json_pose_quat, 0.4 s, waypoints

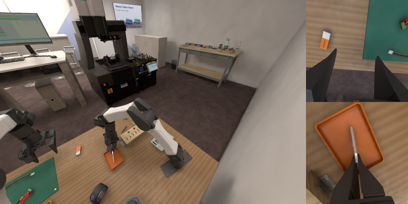R 305 10 27, -22 23 -95, 12 97 20, 4. L 398 293 122, -1 -4 -100, -6 100 -4, 75. Camera -86 -45 658, 67 -41 -62, -52 -85 0
{"right": {"position": [0.305, 0.010, 0.027], "rotation": [0.115, -0.046, -0.986, -0.109], "gripper": 0.004}, "left": {"position": [0.398, 0.293, 0.122], "rotation": [0.003, 0.030, -0.999, 0.018], "gripper": 0.075}}

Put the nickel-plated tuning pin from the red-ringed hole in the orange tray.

{"right": {"position": [0.303, 0.009, 0.038], "rotation": [0.110, -0.050, -0.987, -0.103], "gripper": 0.023}}
